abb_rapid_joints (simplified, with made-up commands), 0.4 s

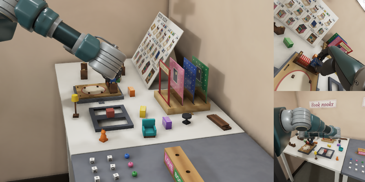R joints 47 44 -83 123 1 -101 102, 480 -127 881, 22 -12 -97, 86 -45 25, 18, tips 15 31 124, 24 64 125, 7 64 125, -10 42 56, -22 42 51. Torso joints 746. Base. Camera -440 -1279 1462, 62 67 -40, 74 -68 1
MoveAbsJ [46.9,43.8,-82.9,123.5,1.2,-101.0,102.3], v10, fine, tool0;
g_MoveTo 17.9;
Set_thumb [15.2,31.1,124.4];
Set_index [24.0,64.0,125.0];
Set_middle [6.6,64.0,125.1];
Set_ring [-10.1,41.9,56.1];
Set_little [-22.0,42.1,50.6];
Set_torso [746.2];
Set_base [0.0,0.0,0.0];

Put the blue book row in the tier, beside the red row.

MoveAbsJ [46.0,43.4,-84.7,121.0,-0.5,-98.8,104.0], v60, fine, tool0;
g_MoveTo 2.9;
Set_thumb [16.9,49.1,118.4];
Set_index [22.9,56.4,122.6];
Set_middle [6.0,56.3,121.5];
Set_ring [-10.5,41.4,56.9];
Set_little [-21.4,41.3,50.9];
